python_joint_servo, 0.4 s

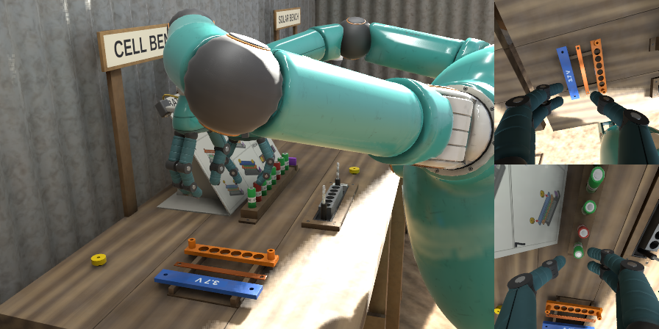R joints 121 26 -89 76 -73 80 42, 492 68 947, -1 0 -100, -86 -51 1, 32, tips 0 -25 145, 12 24 147, -12 24 147. L joints 108 101 -72 121 -69 94 -45, 384 336 1042, 0 0 -100, -1 -100 0, 39, tips 0 29 146, 12 -27 146, -12 -27 146. Torso joints 437. Base. Camera -141 905 1322, 58 -76 -31, -80 -59 -4
right.servo_j([2.120, 0.459, -1.560, 1.324, -1.267, 1.404, 0.729])
right.gripper.move(0.032)
right.move_thumb(0.000, -0.025, 0.145)
right.move_index(0.012, 0.024, 0.147)
right.move_middle(-0.012, 0.024, 0.147)
left.servo_j([1.890, 1.764, -1.258, 2.110, -1.197, 1.636, -0.778])
left.gripper.move(0.039)
left.move_thumb(0.000, 0.029, 0.146)
left.move_index(0.012, -0.027, 0.146)
left.move_middle(-0.012, -0.027, 0.146)
torso.move(0.437)
base.move(0.000, 0.000, 0.000)

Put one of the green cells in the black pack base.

right.servo_j([2.080, 0.446, -1.582, 1.329, -1.300, 1.363, 0.736])
right.gripper.move(0.016)
right.move_thumb(0.000, -0.015, 0.143)
right.move_index(0.012, 0.016, 0.145)
right.move_middle(-0.012, 0.016, 0.145)
left.move_thumb(0.000, 0.029, 0.145)
left.move_index(0.012, -0.028, 0.146)
left.move_middle(-0.012, -0.028, 0.146)
